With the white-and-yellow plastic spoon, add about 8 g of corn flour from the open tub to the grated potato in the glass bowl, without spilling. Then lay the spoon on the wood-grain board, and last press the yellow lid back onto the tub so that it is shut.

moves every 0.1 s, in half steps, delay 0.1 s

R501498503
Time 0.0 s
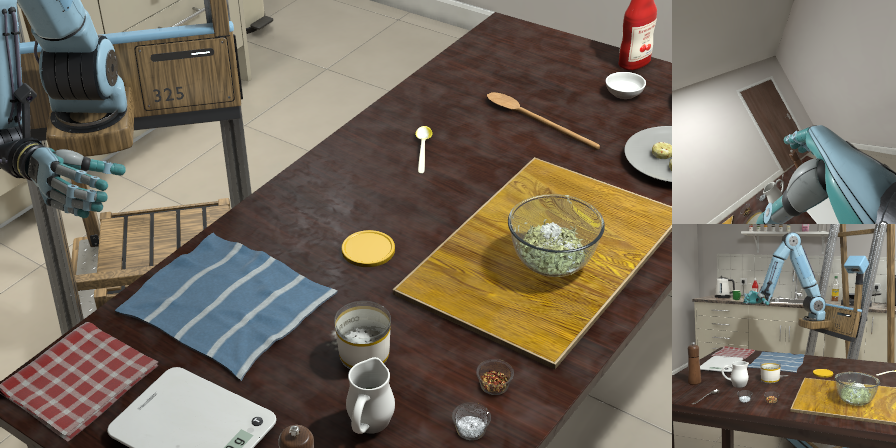C538 R399745601597521488496464407096t515488623i521606624m504606625r487607622l472604602e359661671

Rm500498500
Ri498500500m500481499r500489501l500498501
Ri496500500m500456485r500458494l502476507
Ri495500500m502445462r502436467l506446496
Rm502458456r503449447l507439468
Ri498500500m502482468r502476456l504462454
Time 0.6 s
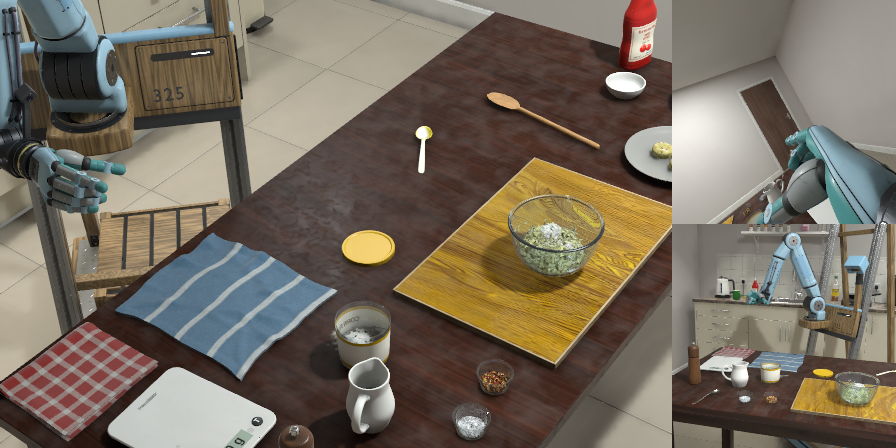C538 R399745601597521488496464407076t515488623i517605624m505553600r488550603l476563606e359661671

Rl502488463
Rm500499494l500500483
Ri499500500m500500496r500501495l501500494
R505500504t500503501i500496501
R514504509499496502500t500507501i500493501
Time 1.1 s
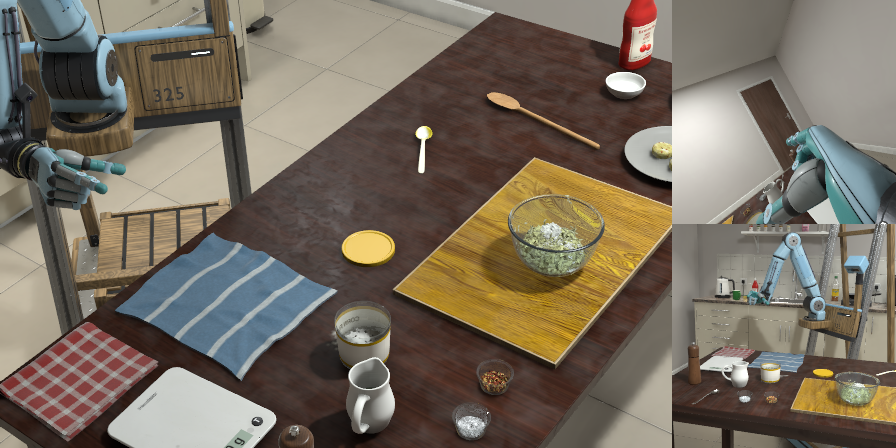C538 R399745601597521488496464407072t515488623i515605624m506544575r490540568l479539560e359661671

R532512518500492506500t500510501i500490501
R551520529501488509500t500511500i500490500
R578528544503484514500t500509499i500490496
R601538556505478517500t500509495i500490491
R620546568506474519500t500511488i500490487
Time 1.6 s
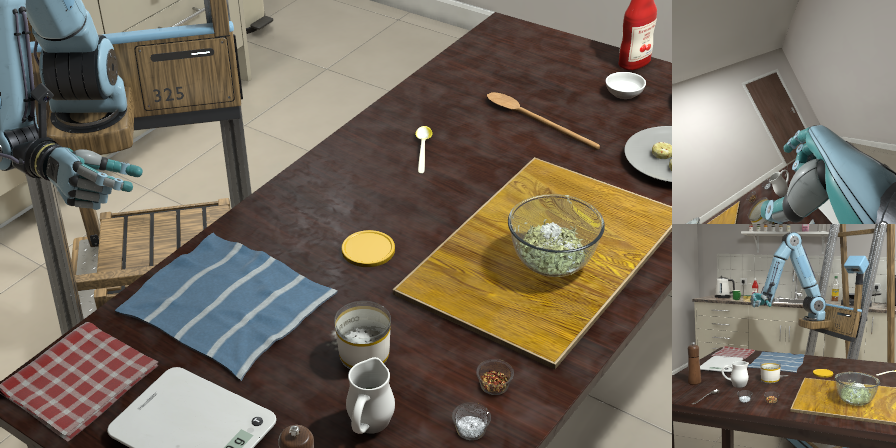C538 R407748606596526495504465406049t515502624i515588623m506544575r490540566l479539559e361661670

R635552573505470521500t501512484i501491486
R640554577504468523500t501509487i501491491
R642556582504466525500t500508493i501491496
R642558589504466525500t501509497i501492499
R642558595502468524500t500505499
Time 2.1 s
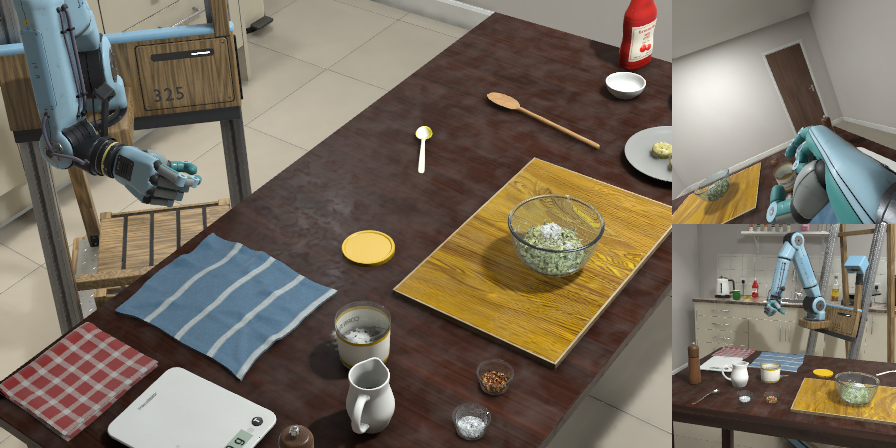C538 R434760621590540515528471409025t516518607i517573608m506544575r490540566l479539559e369661669

R637558602499468525500
R636560606497466526500t500501500i500499500
R633560607497466526500
R633560609495466526500e580516502
R630560610495466526500i500499500e586518504
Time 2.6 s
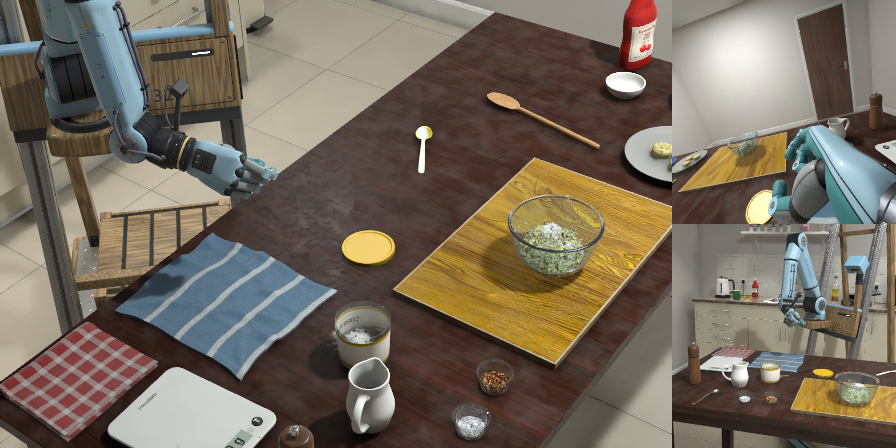C538 R460772641577554534553477418018t517523606i517569608m506544575r490540566l479539559e382664668

R629558612493464525500t500503499i500496499m500500498r500500498l500501499
R624558614490464526500t500501500i500499500m500499500r501500500l500501500
R623558618488462526500t500501500i500501500r500500501l500500501
R620558619487462525500m500500501r500500501
R619558623485462524500
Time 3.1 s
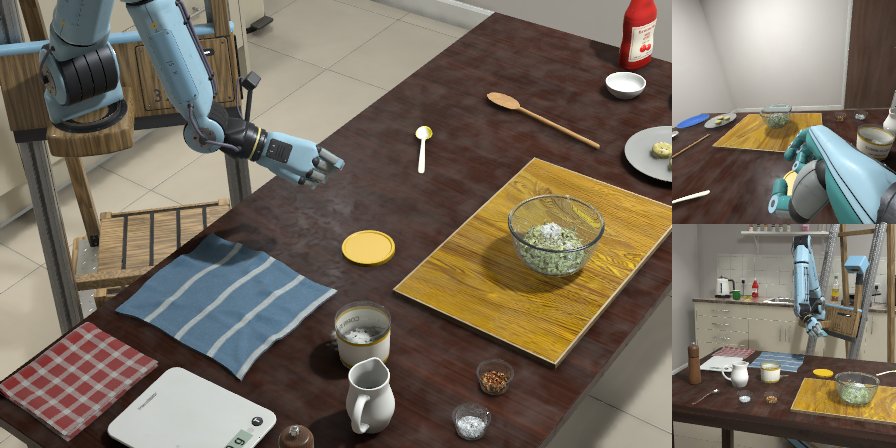C538 R485785664556568547574484435016t517525606i517568607m506543574r490540566l479539560e399668668

R617558622483462523500
R616558626480462525500e600538535
R613558627479460522500e600542541
R612558629477458521500e600546546
R607558627476458519500
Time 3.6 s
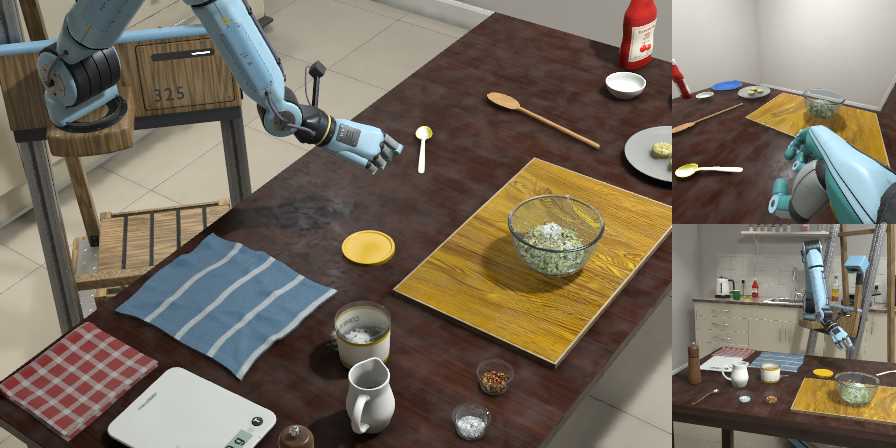C538 R507798688530581550591492459016t517525606i517569607m506543574r490540566l479539560e418676672

R600560622476462519500
R586562608479466516500
R572564595483472513500
R552560573486480508500
R535554556490486505500
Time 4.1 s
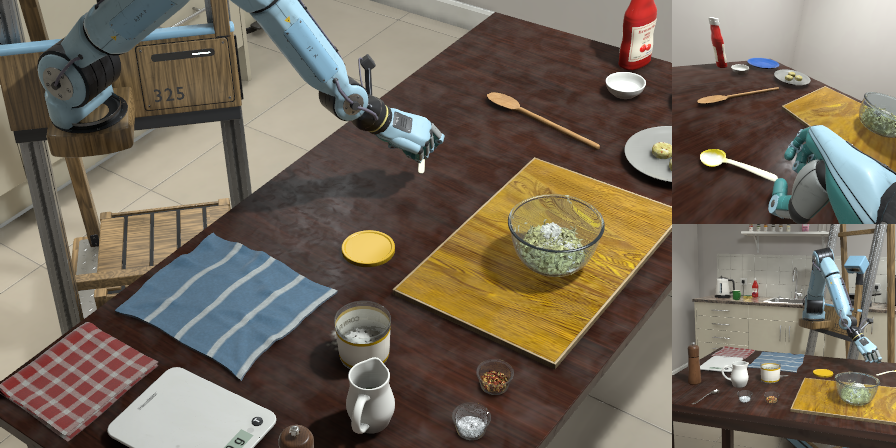C538 R524811709508590543599499483016t517525606i517569607m506544574r490540566l479539560e436687680

R519542535
R508530520497496501500
R503518510
hold
hold
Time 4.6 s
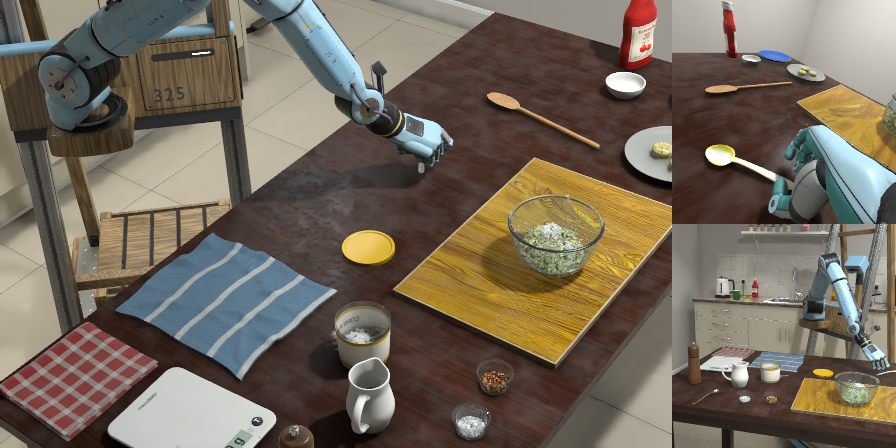C538 R528818715505591540599500488016t517525606i517569607m506544574r490540566l479539560e444694684

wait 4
R497496501
hold
hold
hold
R497498501
R497500501t500502500
R497504503t500504499i500496499m500500499r500500499l500500499
R497510503t500501500i500499500m501500500
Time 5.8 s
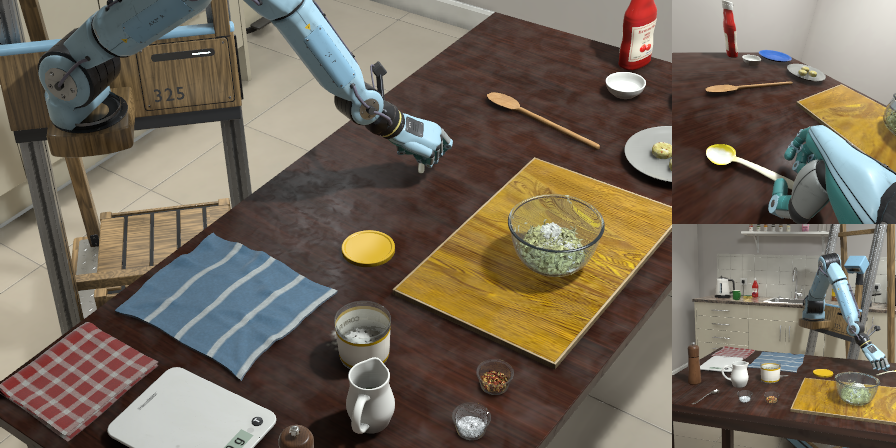C538 R527818715505591540599500488016t517525606i517569607m506544574r490540566l479539560e444694685

R495512502t500501500i500498500m501500500
R495512502t501506498i501495498m500500498r500500498l501500498
R496512500t500499500i500499500m499500500r500500501l501500500
R497512503t501503499i501496499m499500499r500500499l501500500
R497512503t500497502i499502502m500500502r500500501l500500501
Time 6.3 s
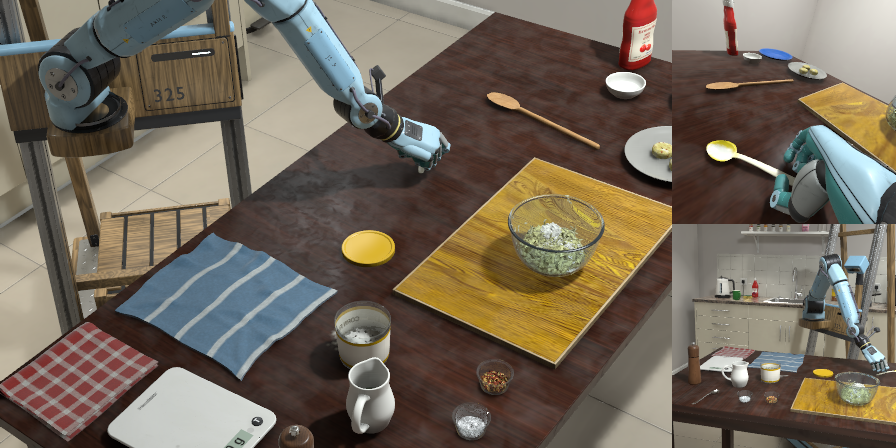C538 R527821715505591540599500488009t517530605i518564606m506543573r490540565l479539558e446695686

R497512503t500499501m500500501l500500501
R497512501
R497512501i500501500
R499510502
R499510502
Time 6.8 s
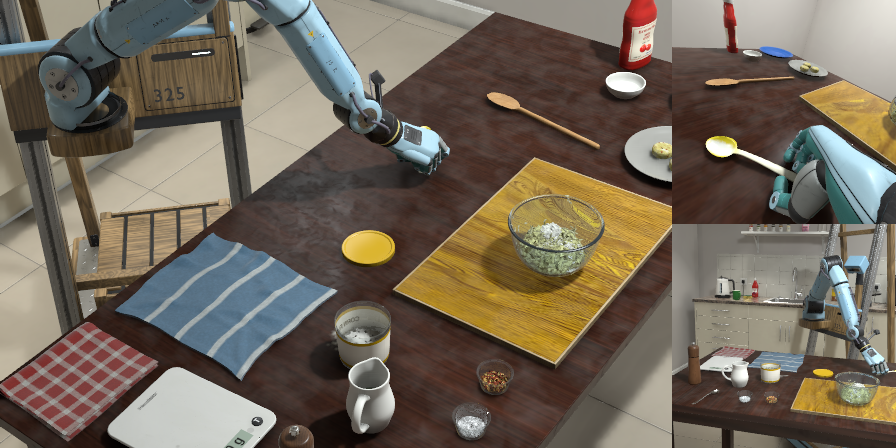C538 R527823716505591540599500488012t517528606i517566608m506543574r490540566l479539560e447697686

R497510501
R498510499
R498510499
R500510500
R499510502
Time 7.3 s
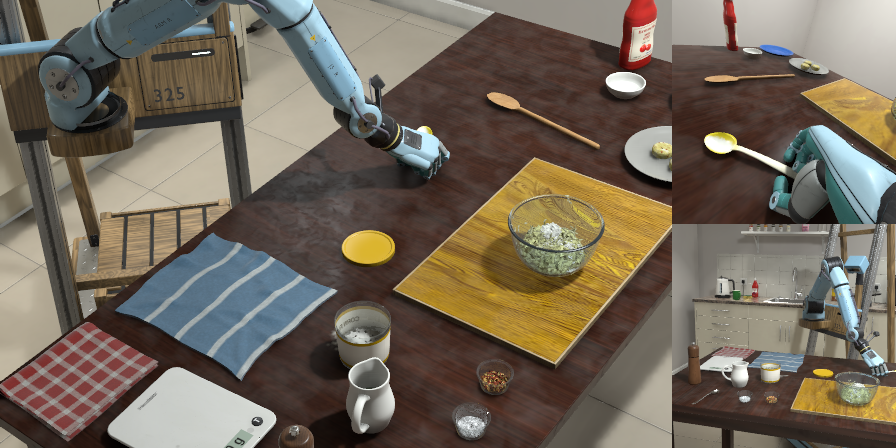C538 R527826716505591540599500488012t517528606i517567608m506543574r490540566l479539560e448698687

R497512501
R497516501e510510508
R497498501
Rt499499502
hold
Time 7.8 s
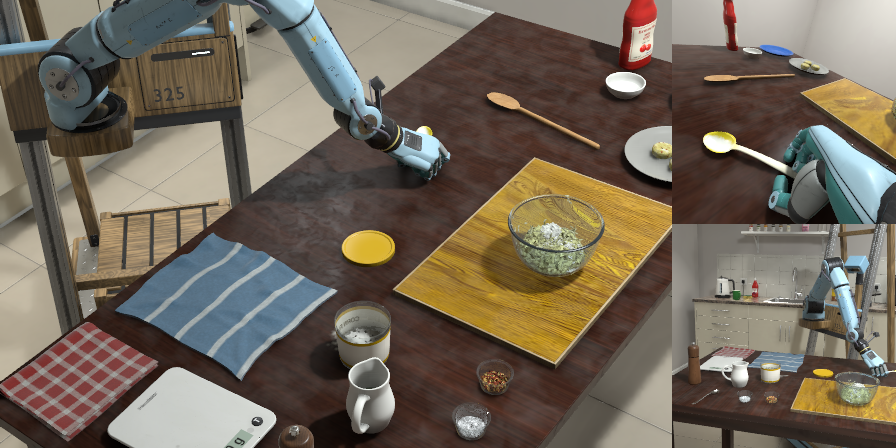C538 R527826715505591540599500488011t518528605i518566607m506543574r490540566l479539560e449699687

Ri499500501
hold
Rt499498501
Rt499502500i500497500
R497504503t500505500i501495500
Ri501495500
R499506504i501495500
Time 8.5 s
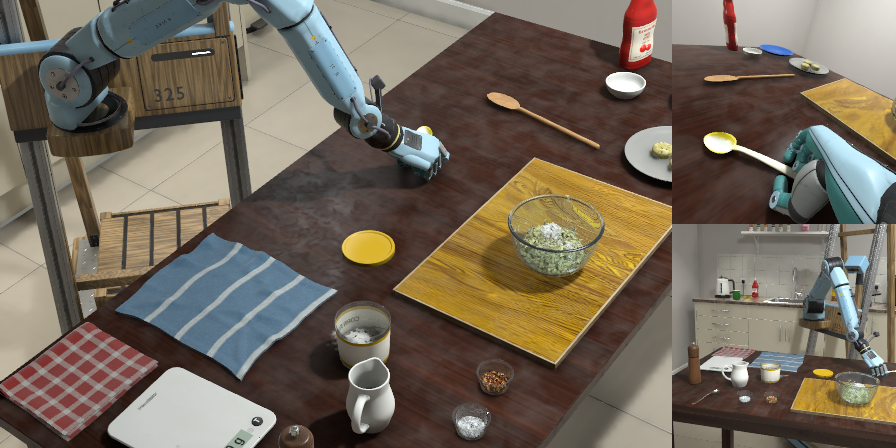C538 R527826716505591540599500488009t517529607i518564608m506543574r490540566l479539560e449698687

Ri500495500
Ri500495500
Rt499502500i500495500
R497506503t500503500i501495500
Rt499500500i500499500
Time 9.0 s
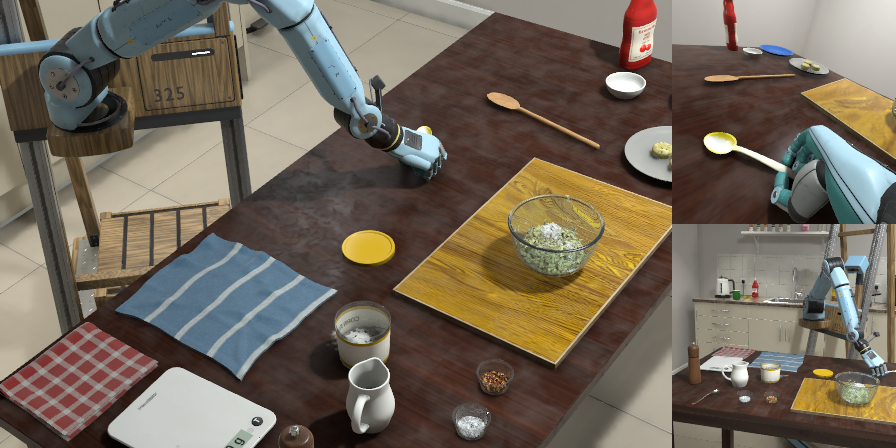C538 R527826716505591540599500488002t518533606i518557608m506543574r490540566l479539560e449698687

R497508503t500502499i500498499m500500499r500500499l500500499
Rt500504498i501496498m500500497r500500497l500500497
Ri501496498l501500497
Rt500505498i501495498m500500497r500500497
Rm500500497r500500497l501501497
Rt499502500i500497500m500500497
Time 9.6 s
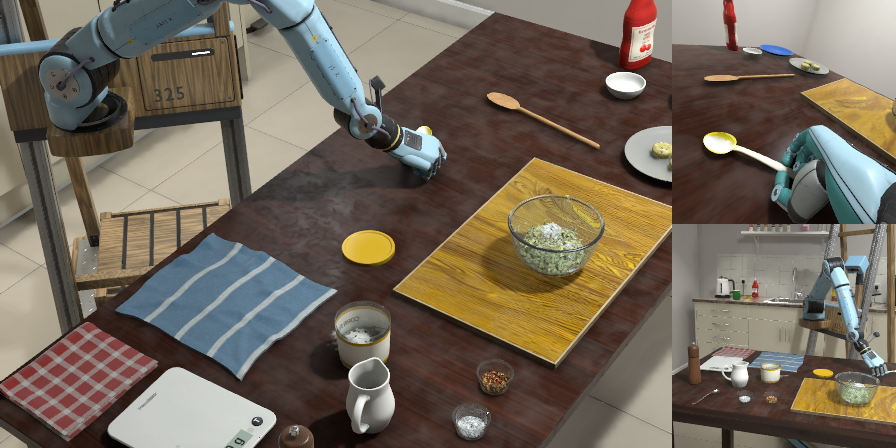C538 R527826716505591540599500488000t518535605i519556607m506543571r490540563l479539556e449699688

Rm500500497r500500497
Rm500500497r500501498l500501499
hold
hold
R497498501i500497499m500501500r499501500
R496496500m500501501
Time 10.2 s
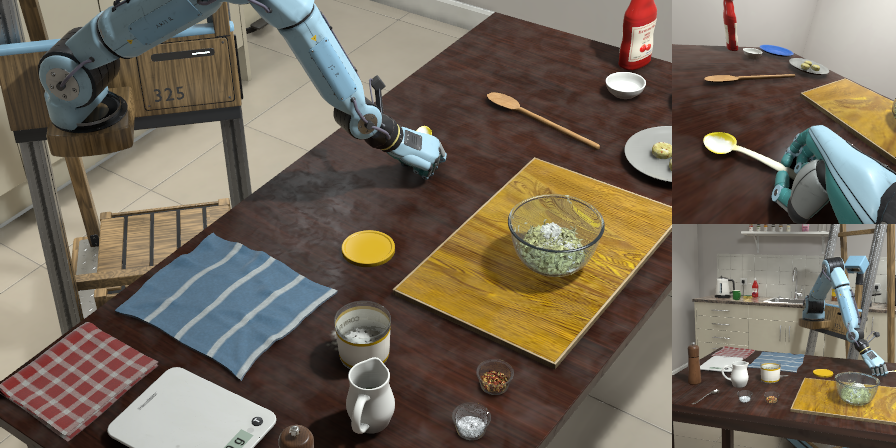C538 R527826716505591540599500488000t518535605i519556607m506543566r491541559l479541554e449699688

R493486491499502502500
R487472478497506503500t500503499r500500501l500499501
R476450455493512506500i501496498m500500501
R463430433489516507500r500501500
R450418409486524510500m500500499r500501499l500501499
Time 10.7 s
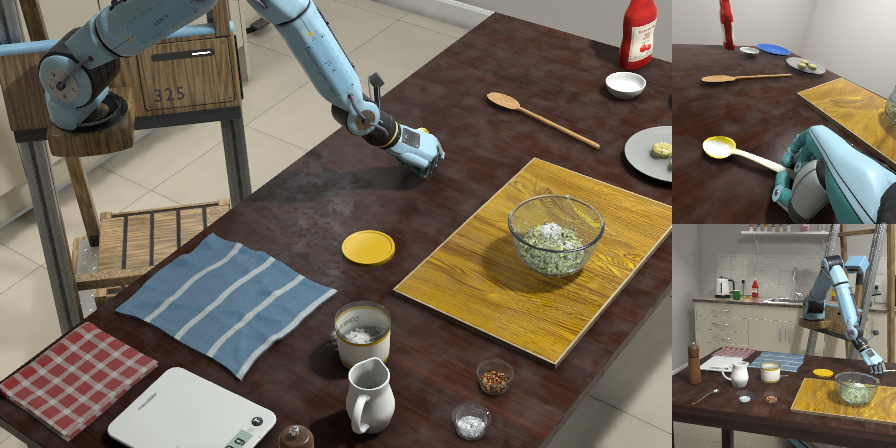C538 R525823713505592539599501485001t518535606i519556607m506544567r490541560l479540554e446695687

R440412392483530513500i500496499r500501498
R432410383482536515500t500504498m500500498
R429412376480538514500t501505498i501496498m500500498r500500498l500500498
R425416374477542515500t501506497i501495497
R423418374475544514500t501507497i501494497m500501498r500501498l500501498
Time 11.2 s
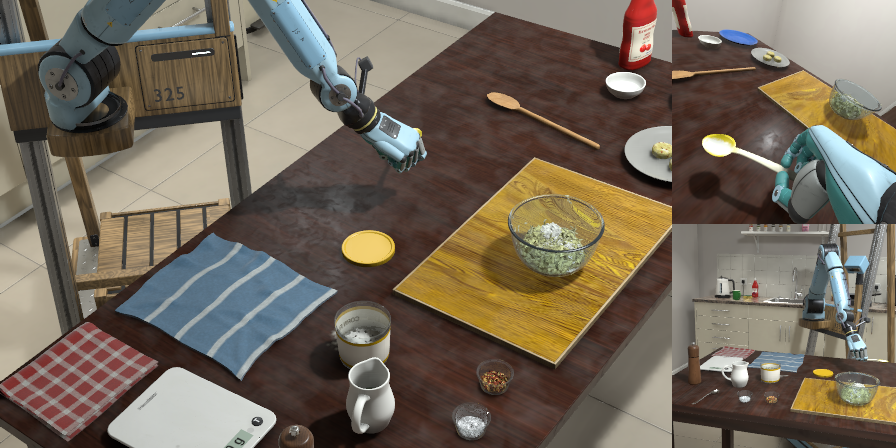C538 R514807692504596528594506465001t518534606i519556608m506544565r490542558l478541553e431678690

R421420373475546516500t500508496i501493496
R422420371475546516500t501508496
R425422368474548518500m500500499
R430422367473548520500
R435422365475552523500r500500499e486488548
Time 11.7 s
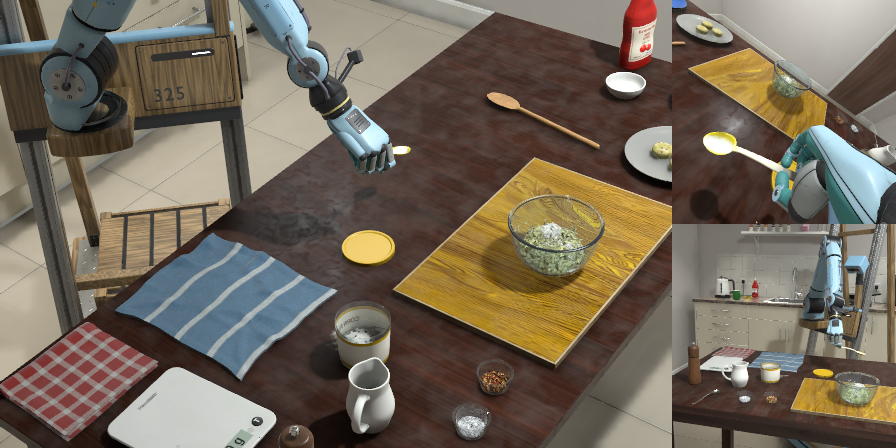C538 R499792666500599512578507438001t518534607i519555608m506545563r490543556l478542551e420667703

R437422364475554527500e497496531
R439424360476556531500e512506515
R443428360477554534500e528516504
R451436361479550535500
R460448360481546535500
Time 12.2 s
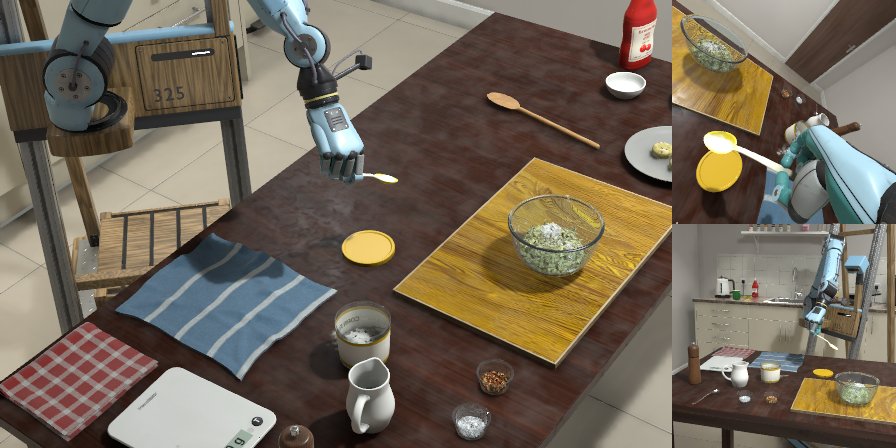C538 R486778639484599499550507413001t518534607i519555608m506545563r490543556l478542551e419666709

R470462361483540534500
R478476362485534535500
R486486365488528534500
R492494367489526534500
R493498368492524533500
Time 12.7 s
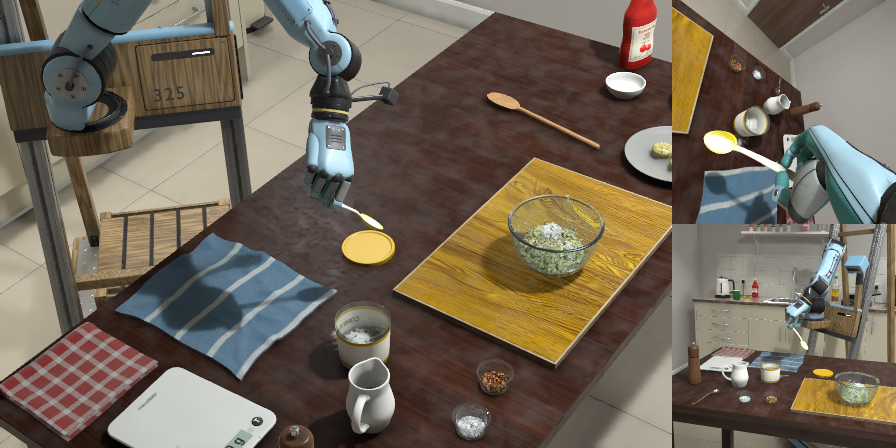C538 R479770611461592496523505403001t518534607i519555608m506545563r490543556l478542551e432676701

R493500369492522533500
R493500380493520530500t500506497i501495498
R494500395492518527500t500505497i501496498
R495500421495514519500i501497498
R495500445497508514500t500504498m500500501r500500501
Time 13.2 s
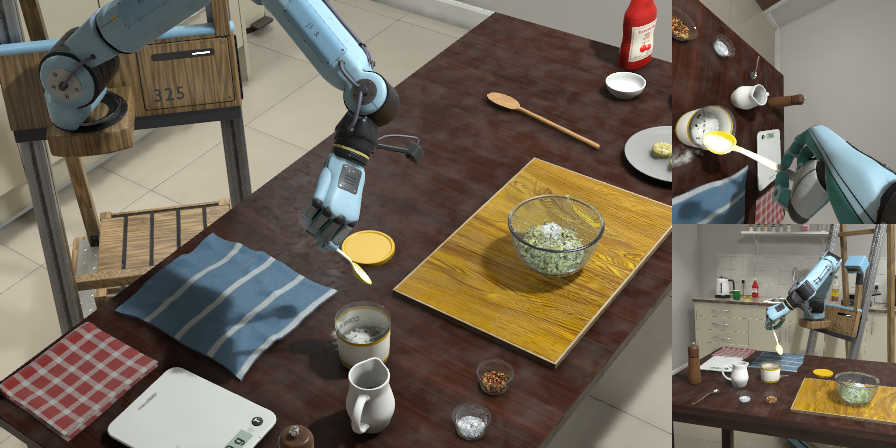C538 R477770586442581499507504400001t518534607i519555608m506545563r490543556l478542551e445695684

R497498469497504508500l501499501
Rm500499502
Rr500499501
hold
hold
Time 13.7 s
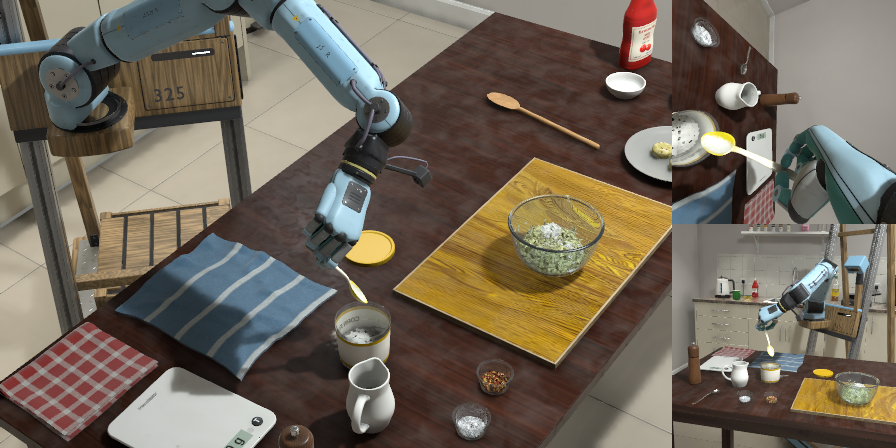C538 R477770579437578500503502400000t518534606i519556608m506544565r490542557l479541552e448702678

hold
hold
hold
R499496502
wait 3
R499508504500506504500
R498522506500510506500
R496548505502510507500
R497568503500508504500
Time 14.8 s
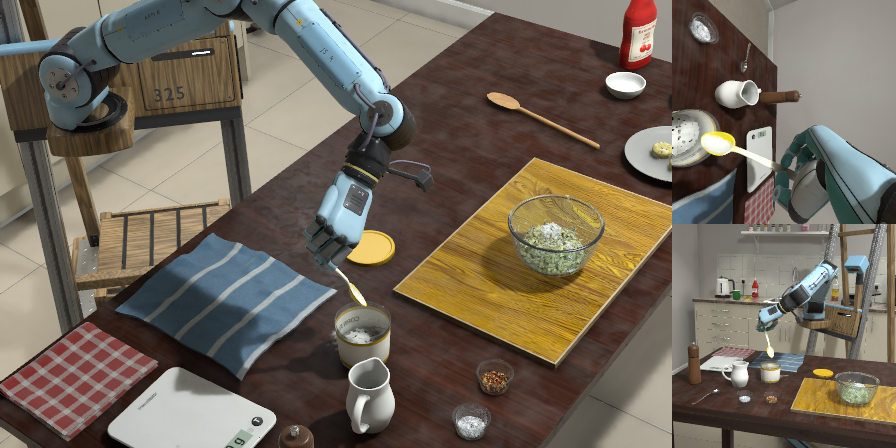C538 R477772579435576502500502400000t518534606i519556608m506544565r490542558l479541552e449704677

R497584503
R499590502
R499582502
R499572502
R497556501
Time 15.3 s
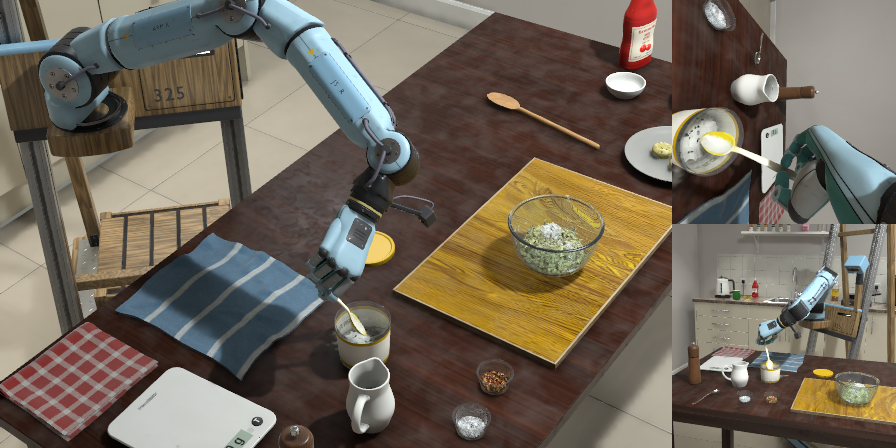C538 R477788579434575504497503400000t518534606i519556608m506544565r490542558l479541552e453713676

R497544503500498496500
R497540503500498487500
R495538502501500481500
R496532500500500477500
R498524499501500475500
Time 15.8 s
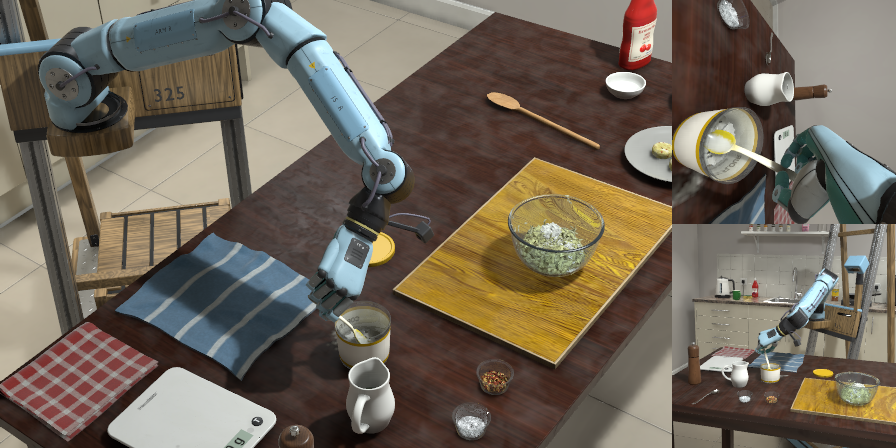C538 R477799579440580504498503400000t518534606i519556608m506544565r490542558l479541552e454715675

R504516501501500475500
R506512502503500475500
R509512503501500479500
R509510503501500481500
R508506503501500485500
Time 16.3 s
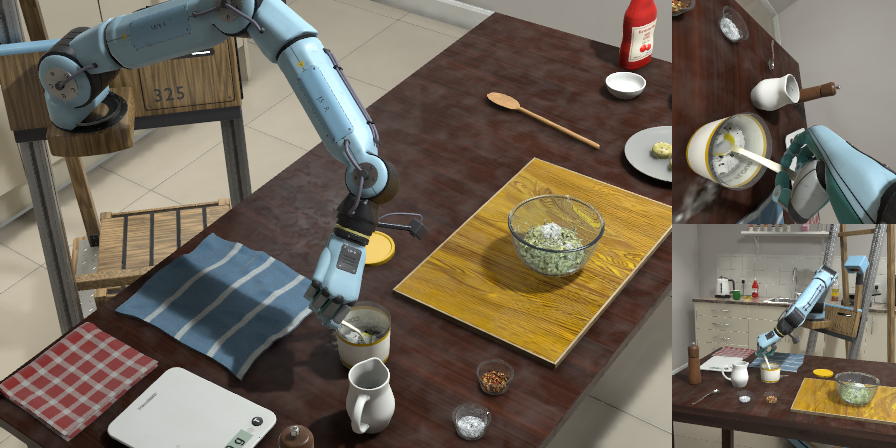C538 R478802579452588505498504400000t518534606i519556608m506544565r490542558l479541552e452711675

R501502503500500487500
R491498501501500485500
R485494501501500479500
R477492500501500473500
R475490499502500467500
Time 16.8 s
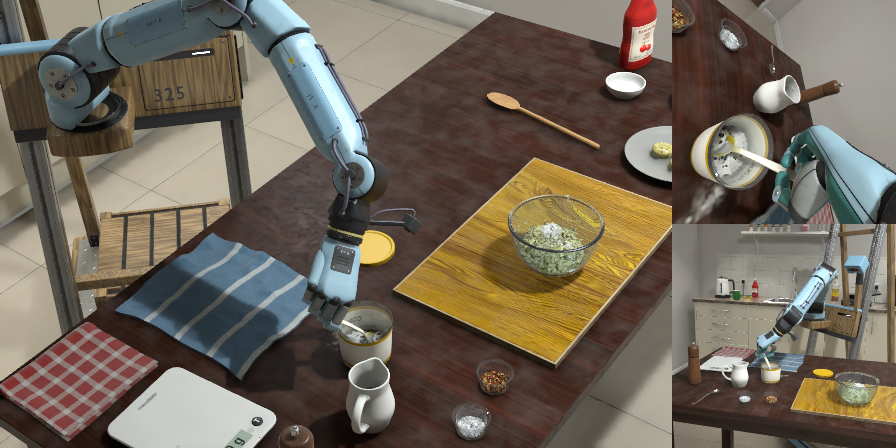C538 R478803579464593505499506400000t517534606i519556608m506544565r490542558l479541552e448705674

R472494500502500460500
R472496500503500458500
R470498500503500456500
R468500499504500455500t501505497
R470500500505500453500t501504497i500497499r499501500
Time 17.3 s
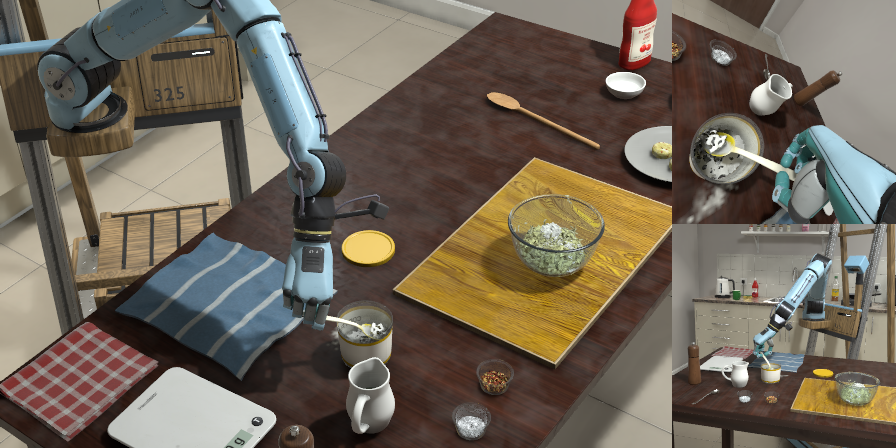C538 R474803579487599507501507400000t517534606i519556608m506544565r490542558l479541552e441696673

R470498500502500454500t501505497
R477492500503502458500t501504498
R480486501502500465500t501505497i501496498m500501499r500500499
R483482500502500465500t501504498i501497499
R483484500501500462500m500501500
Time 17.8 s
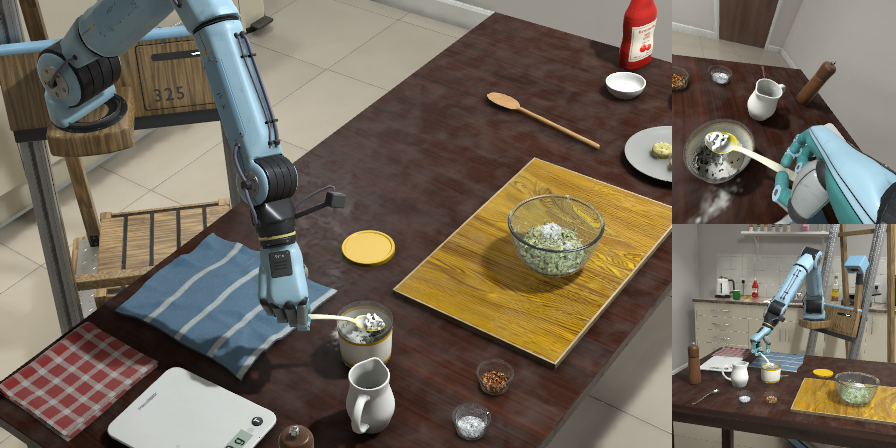C538 R471803579515598509503509400001t518535606i519556608m506545564r490542557l478541552e427687666

R483482500502500460500t500504498m500500501r500500501
R487478501502500465500
R491474501502500471500i500496498
R495474502501500479500t500505497i500495497m500500499r500500499
Rt500504498i500497498
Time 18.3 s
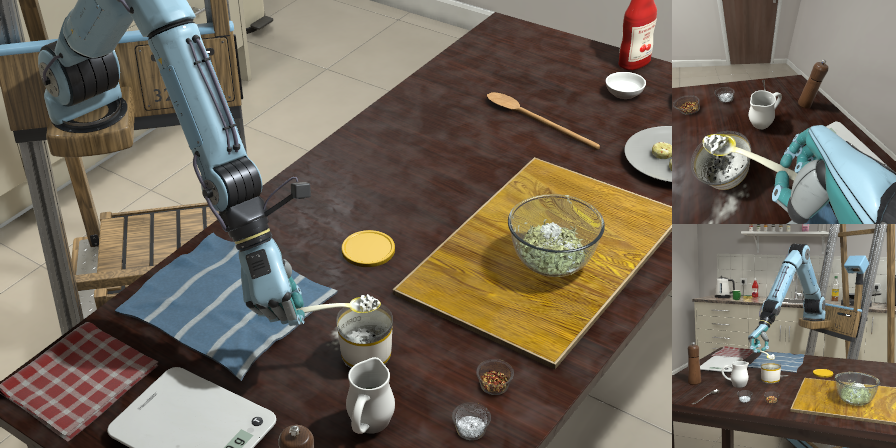C538 R469799579537592510505509401001t518535606i519556608m506545565r490542558l478541552e411681657

R497488501501500492500
Rm500500501
Rr500500501
hold
hold
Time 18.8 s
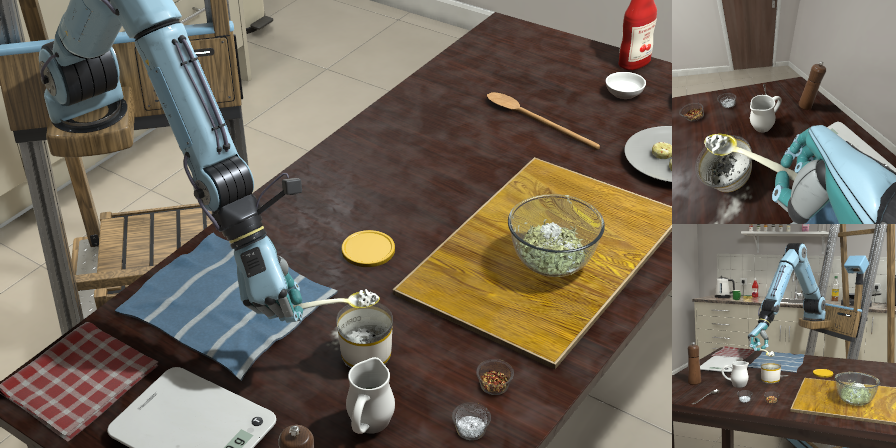C538 R469797579542590511505509401001t518535606i519556608m506545565r490542558l478541552e406680654

hold
hold
hold
R506496507
R516496510498498499500
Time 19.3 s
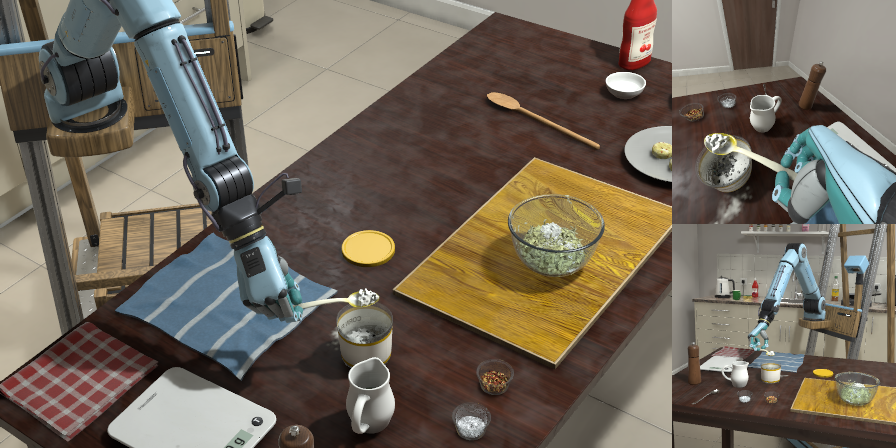C538 R469797579542590511505509401001t518535606i519556608m506545565r490542558l478541552e406680654

R532494516498496499500
R549492524499492497500
R569488534498490495500
R587486541496488494500
R605484550496484494500
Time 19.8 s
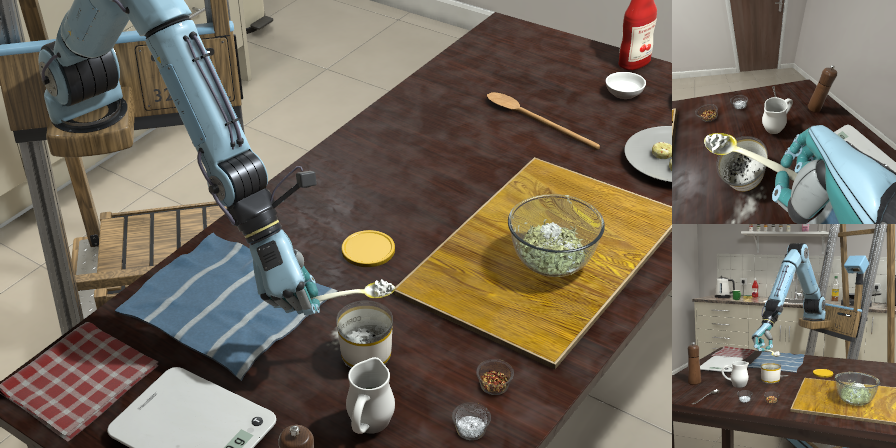C538 R477796583543590512509508401001t518535606i519556608m506545565r490542558l478541552e408680656

R619484554496484494500
R623484558496482494500
R628486562496482494500
R628488562497482497500
R630490563497482497500
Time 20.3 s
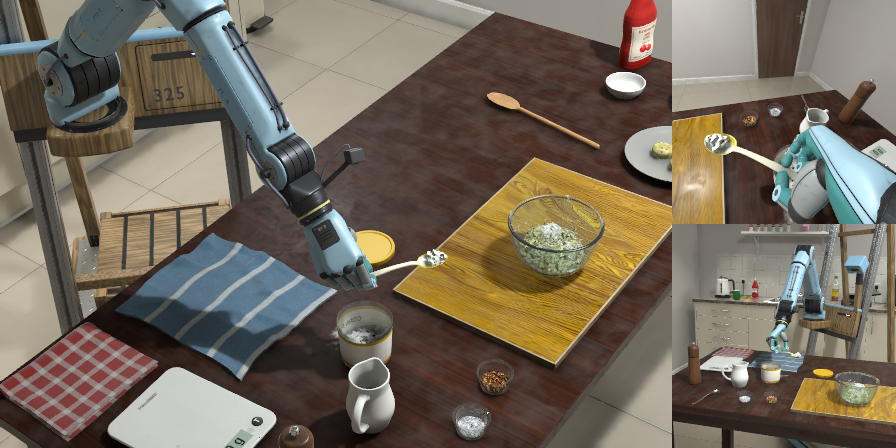C538 R501794593544589514521505402001t518535606i519556608m506545565r490542558l478541552e418683661

R630494565497484501500
R630494565497484501500
R630496565497484503500
R628496564499486504500
R620498561499486504500
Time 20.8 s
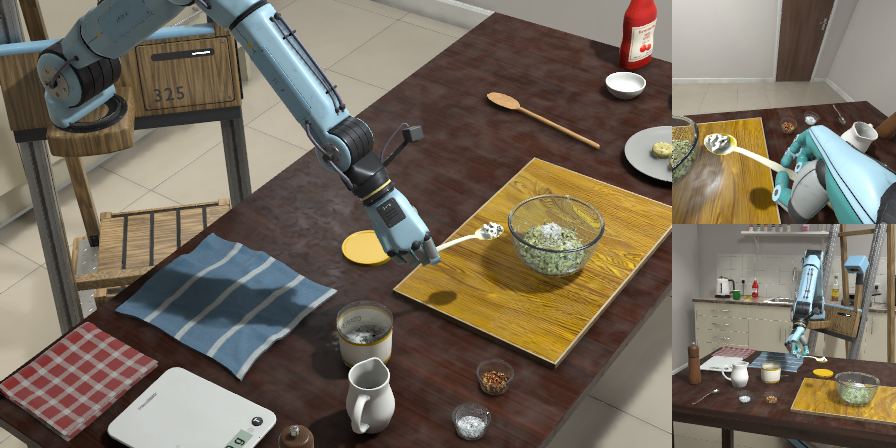C538 R526793605542589518532504405001t518535606i519556608m506545565r490542558l478541552e432689668

R611496556499488504500
R595498548499488504500
R578498542497490503500
R557498530t501503499i501496498l500500501
R539496521497496501500
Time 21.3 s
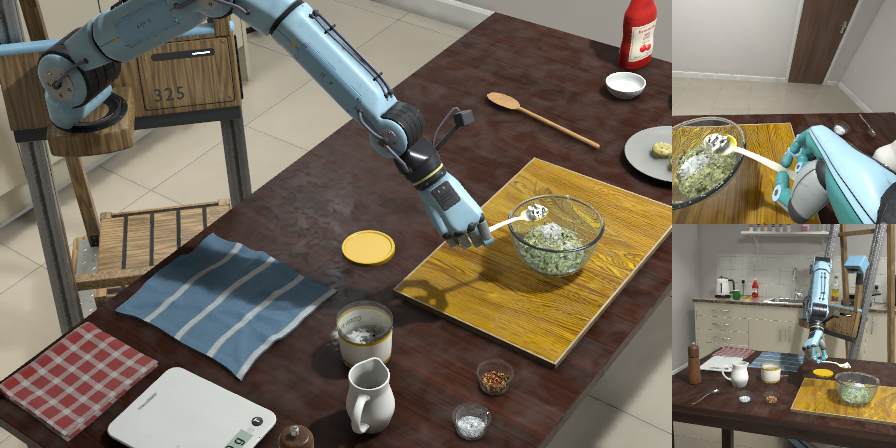C538 R546793615537591520539504408001t518535606i519556608m506545565r490542558l478541552e443698673

R521496512500498500500
R508496507
hold
hold
hold
